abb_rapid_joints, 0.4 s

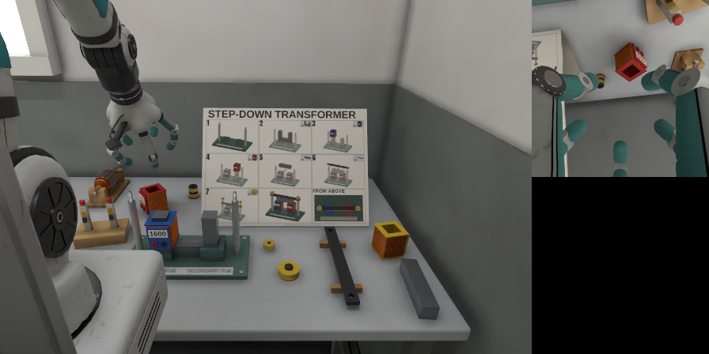R joints -4 2 132 -2 19 -25, 548 33 210, 46 2 -89, 76 50 41, 83, tips 0 -50 146, 47 -16 146, 29 40 146, -29 40 146, -47 -15 146. Torso joints 665. Base. Camera -178 -231 486, 90 -1 -43, 0 -100 1
MoveAbsJ [-4.0,2.0,131.5,-1.5,18.8,-24.9], vmax, fine, tool0;
g_MoveTo 83.1;
Set_thumb [0.0,-49.7,146.1];
Set_index [46.8,-15.5,146.2];
Set_middle [29.3,40.2,146.2];
Set_ring [-29.0,39.9,146.1];
Set_little [-47.2,-15.4,146.4];
Set_torso [664.6];
Set_base [0.0,0.0,0.0];

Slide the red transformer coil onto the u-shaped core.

MoveAbsJ [-5.5,22.8,109.5,-0.4,38.6,-4.3], vmax, fine, tool0;
g_MoveTo 83.2;
Set_thumb [0.0,-49.9,146.1];
Set_index [47.0,-15.7,146.2];
Set_middle [29.5,40.5,146.3];
Set_ring [-29.1,40.1,146.2];
Set_little [-47.5,-15.5,146.4];
